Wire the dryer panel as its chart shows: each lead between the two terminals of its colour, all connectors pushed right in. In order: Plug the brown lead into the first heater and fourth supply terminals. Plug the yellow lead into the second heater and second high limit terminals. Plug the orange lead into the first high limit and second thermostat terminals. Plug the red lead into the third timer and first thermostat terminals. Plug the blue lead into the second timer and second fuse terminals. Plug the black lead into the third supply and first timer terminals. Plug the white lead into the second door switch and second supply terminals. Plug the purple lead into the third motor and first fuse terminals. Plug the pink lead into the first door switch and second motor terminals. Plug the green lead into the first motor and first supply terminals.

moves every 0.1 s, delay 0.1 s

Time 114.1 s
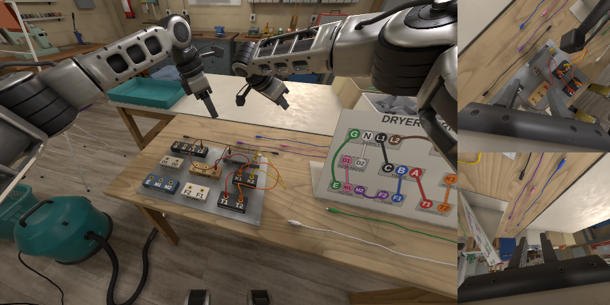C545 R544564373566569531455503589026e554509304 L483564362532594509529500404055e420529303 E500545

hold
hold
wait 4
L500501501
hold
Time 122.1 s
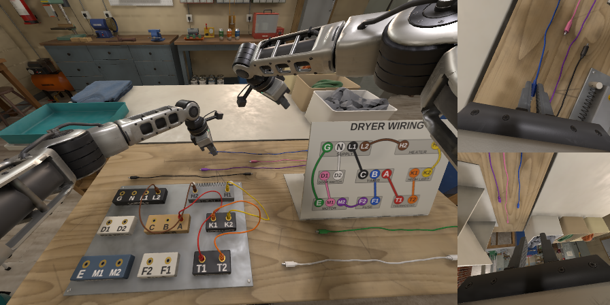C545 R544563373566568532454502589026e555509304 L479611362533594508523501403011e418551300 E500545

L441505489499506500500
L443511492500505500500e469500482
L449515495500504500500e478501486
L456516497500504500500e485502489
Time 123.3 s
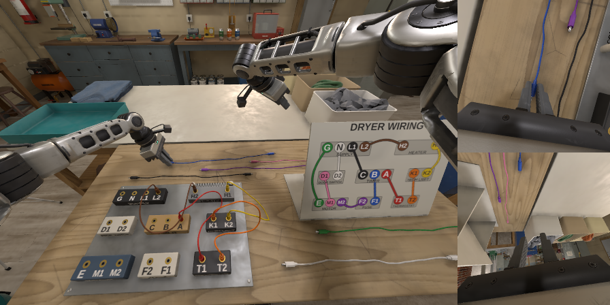C545 R544564373566568532454502589026e555509304 L434622356533594503509500400011e397554287 E500545

L501500500500500500515
hold
hold
hold
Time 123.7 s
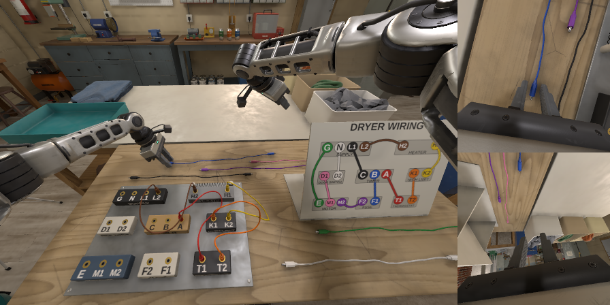C545 R544564373566568532454502589026e555509304 L434622356533594503509500400026e397554287 E500545

L497490500
R500500500502500501500 L493473499
L489455499
L488443499
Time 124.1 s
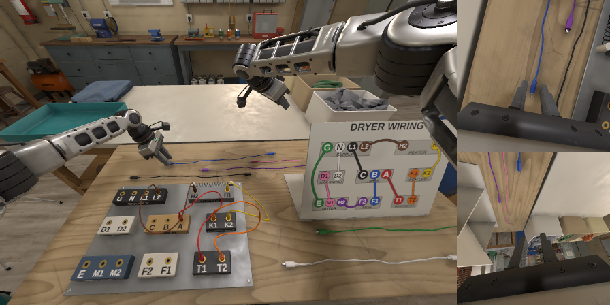C545 R544564373565568533454501589026e555509303 L433617356533594503509500400026e395552286 E500545

R500503500501500500506 L490443500499501504506
R501508499 L495450500499502511500e500470508
R501514499500501500509 L500465500498503519509e510474514
R501517499 L502481501498503525500e518479518
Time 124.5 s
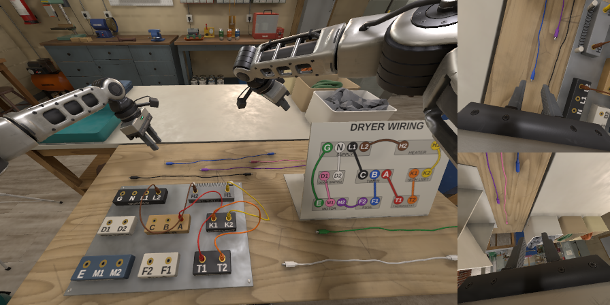C545 R544565373565568534454500589032e556509304 L429594356527596502508500400032e391541286 E500545

R501519499500501500505 L503493501498503528506e524486520
R501519499 L503496501499504529500
R501519498500501499503 L504497501499504529503
R501519498 L504498501500503529500
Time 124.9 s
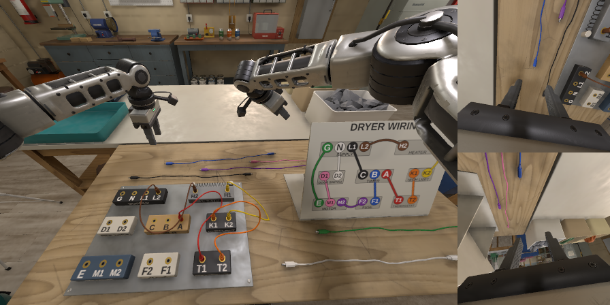C545 R544573372566568533455500590047e555513305 L430588356488599500503500400047e400534294 E500545

R501519499 L504498501500503529500
R501519499501501500500 L505499500500504529500
R500523498 L505502500501504528500
R500527499500501500500 L505508500501503526500e535500510
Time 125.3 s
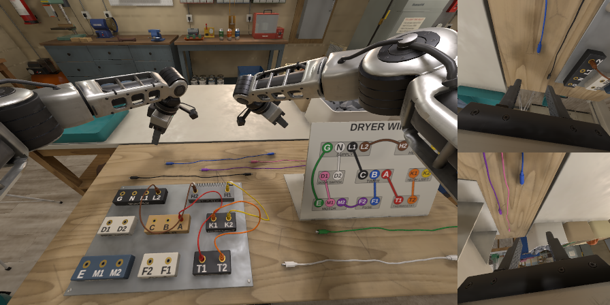C545 R545581372567567532457500590050e555518306 L432587356448585501498500400050e414533301 E500545

R500531499 L503518500501502519500e532503509
R500535500e497527502 L502527501501501510500e521511504
R500532500 L500531500
R500525500 L500525500
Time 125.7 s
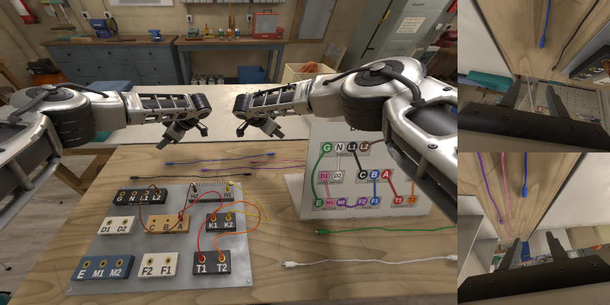C545 R544594371567567532458500591050e553527307 L433594356426567504495500400050e427535305 E500545

R500514500 L500515500
R499506500
R500501500
hold
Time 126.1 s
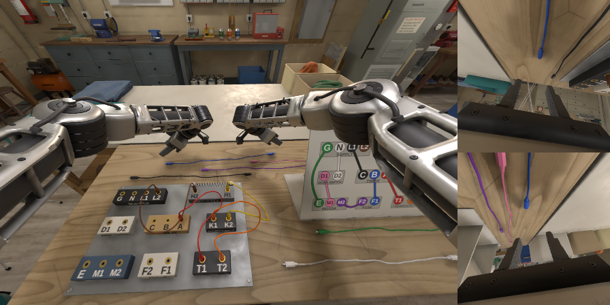C545 R545601371567567531458500591050e552533306 L433601356426567504495500400050e429539305 E500545

L500500500
R499507500500500500477 L500508500500500500474
R498521499 L499521499
R497531499 L499531498
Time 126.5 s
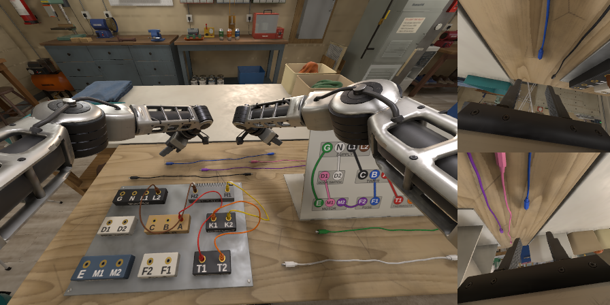C545 R545602371567567532458500591038e552533307 L433602357426567504495500400035e429540305 E500545

R498532499e491528497 L499532499
R498528499 L499528499
R499524499 L500524499500501499500
R499519500 L500519500
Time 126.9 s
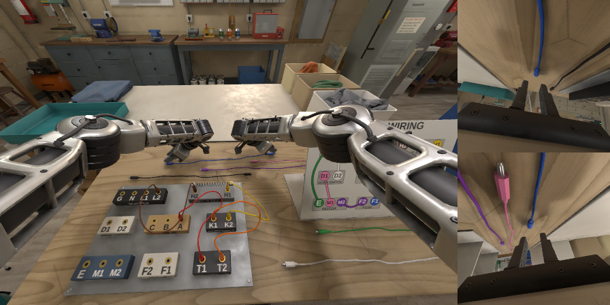C545 R544615371567567531458500591027e548544305 L433615356426567504495500400024e432548304 E500545

R499515500 L500514500
R500509500 L501509500
R500504500 L500504500
L500502500500500500500
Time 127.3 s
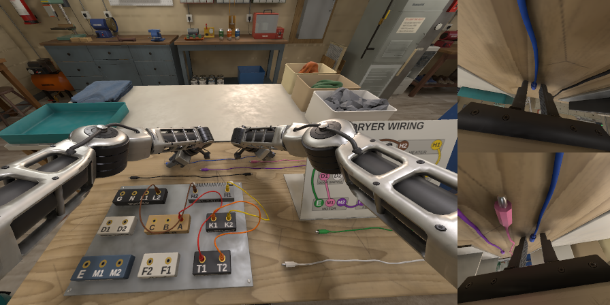C545 R543622371567567531458500591027e545549304 L433621356426567504494500400024e434552303 E500545

hold
R500501500500500500474 L500502500500500500476
hold
hold
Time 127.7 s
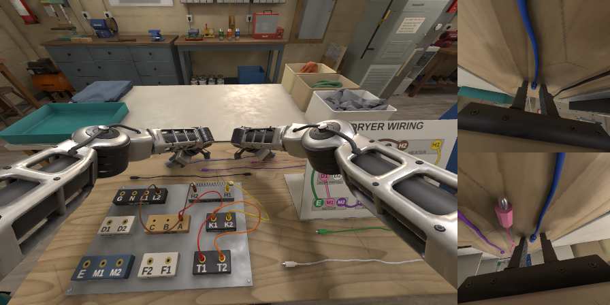C545 R543622371567567532458500591026e545549304 L433621356426567504494500400016e435552303 E500545

hold
hold
hold
R499479500499500501500 L501480500499500497500
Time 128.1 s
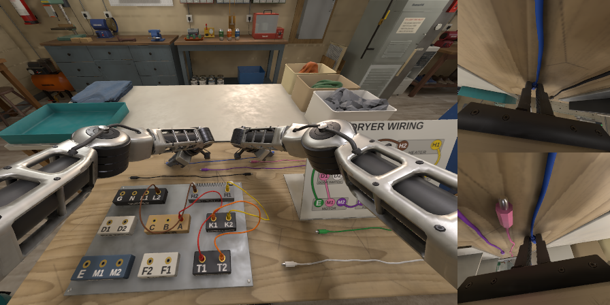C545 R543622371567567532457500591011e545549304 L433621356426567504494500400011e435552303 E500545

R497456500498500503500 L504457500499500494500e478467506
R496438500498500505500 L504439501500499491500
R495435498497500506500e521454505 L505435500499499489500
R494434499496500507500e518455500 L505434501498500485500
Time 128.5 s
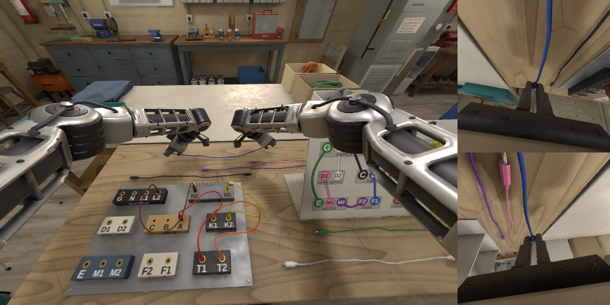C545 R542603371563571530457500590011e552538306 L435603356433574504494500400011e427541304 E500545

R494435500496501508500e513460498 L505436501498500481500
R494440499496501509500 L505442501498500476500
R493448498495502510500 L507450501498500472500
R490459494495507512500 L511460500498500470500
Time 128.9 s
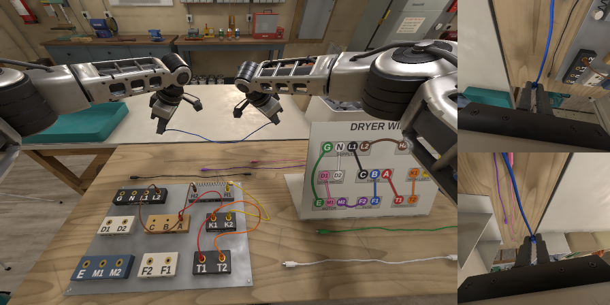C545 R539576370554580526458500591011e559520306 L437577356459591502494500400011e414526301 E500545

R487468489495514513500 L516470499498500470500
R484478484496521513500 L520479497498500474500
R482486481497525513500 L522486496498500479500
R482493479498528512500 L523493496499501484500e495502497
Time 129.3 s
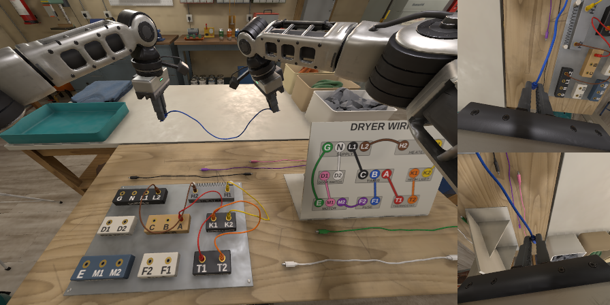C545 R533564365541591509480499598011e558514305 L445565356498600500494500400011e406523297 E500545

R483497479499529511500e500499500 L524497496499501487500
R482499478500528510500e506498499 L524499495499501489500
R482500478502528510500e513499499 L524500495499501490500
R482501478503529509500e515502499 L523501495499500491500
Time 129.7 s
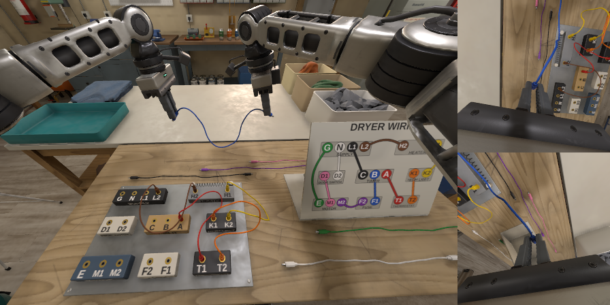C545 R525562355527596494522500598011e558514305 L455563354517599498492500400011e405524297 E500545

R482501478503529509500e518503498 L523500495499500490500
R481501478504529509500e519501497 L523501495499501490500
R481501478505529508500 L523501495499501490500
R481501478506529507500 L524501495499501491500
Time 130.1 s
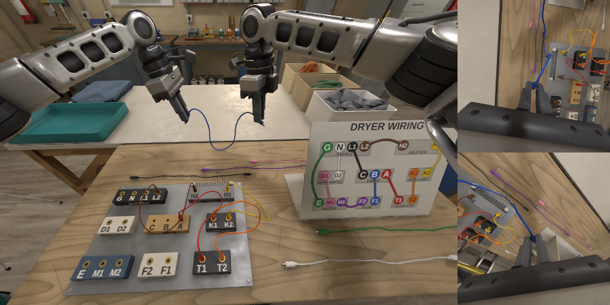C545 R518563346511599492560500580011e565515304 L465564352530595497491499400011e405527297 E500545

R481501478507529507500 L523501495499501491500
R480501479508530506500 L523501496499501490500
R480500480508530505500 L524500495499501490500
R479500480508529504500e504492497 L523501495499500491500
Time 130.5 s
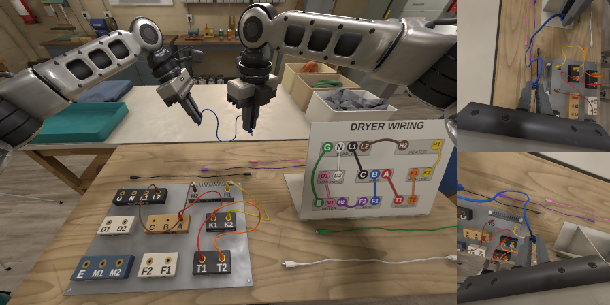C545 R509563337500600501588499547011e572515302 L474564350543590495490499401011e406531298 E500545

R480501479509529504500 L524500495499500491500
R480501480509529502500 L523500495499501490500
R480501480509529501500 L523501495499501490500
R479501481509528500500 L523501496499501490500
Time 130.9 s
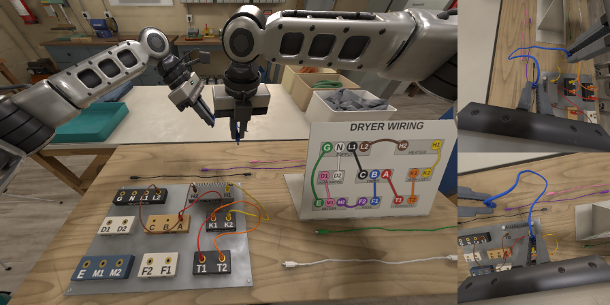C545 R501563328500599514600500506011e571511302 L485564348555583493489499401011e408536299 E500545

R480500482509527500500 L522501496499501491500
R483500484508525499500e473486500 L520500496500501492500
R487501487506521498500 L516500496500500494500
R492501492504512499500 L509500498499500496500
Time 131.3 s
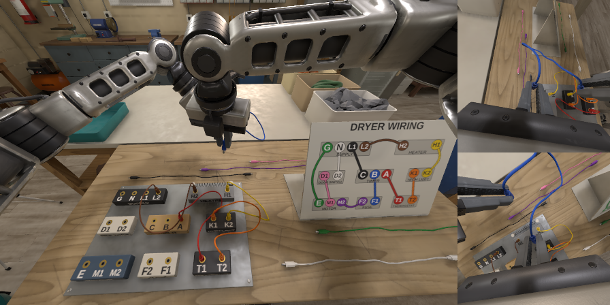C545 R493564321508596526595500469011e561506302 L494564346565575492487500401011e410540299 E500545

hold
L501500500
hold
hold
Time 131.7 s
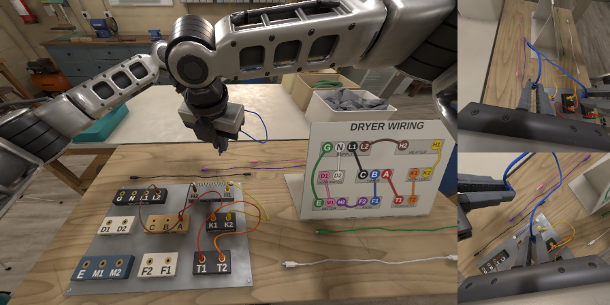C545 R491564319511596527593500463011e557505302 L495564345567574491487499401011e411541299 E500545

hold
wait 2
B499500502
B494500510
B484500524
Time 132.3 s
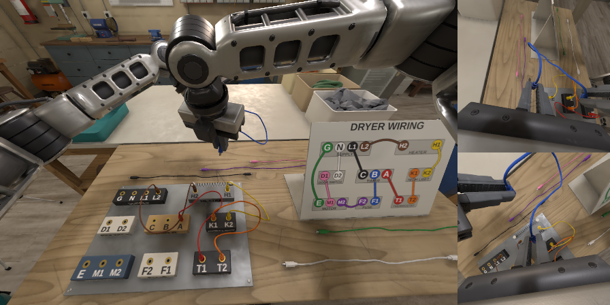C545 R491564319510596527593500463011e557505302 L495565345567574491487499401011e411541299 E500545

R499499499 L499499499 B474499540
L498498498 B465498553
B458498563
R499500499 L499500499 B455497569
